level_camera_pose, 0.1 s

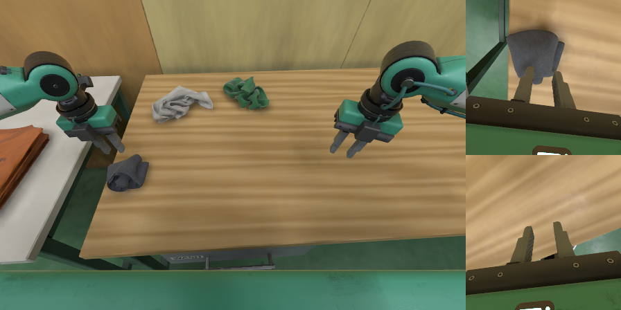R 268 387 317, -8 100 0, 95 8 -32, 30. L -317 417 347, 8 100 0, 100 -8 5, 28. Base. Head 0 52. Camera 1338, 0 79 61, 100 0 0
R567597329492600500595508468030 L421604337508600500600492505028 B500500500 E500500

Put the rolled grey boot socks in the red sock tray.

L423604338500600499600500505028
